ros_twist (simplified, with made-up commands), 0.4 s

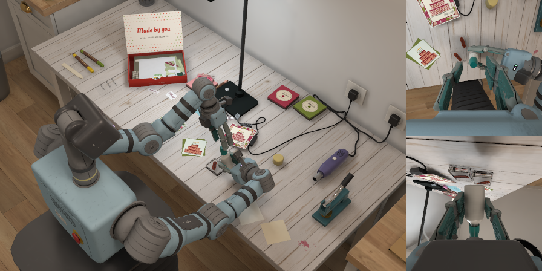R 550 6 82, 18 85 -50, -98 12 -15, 38. L 542 32 186, 14 -23 -96, -3 -97 23, 49. Camera -310 -784 1527, 46 49 -75, 73 -69 0

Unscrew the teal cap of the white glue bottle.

right_twist: {linear: {x: 0.000, y: 0.000, z: 0.000}, angular: {x: 0.00, y: 0.00, z: 0.00}}
right_gripper: {position: 0.031}
left_twist: {linear: {x: -0.004, y: -0.001, z: -0.017}, angular: {x: 0.01, y: 0.03, z: 0.00}}
left_gripper: {position: 0.049}
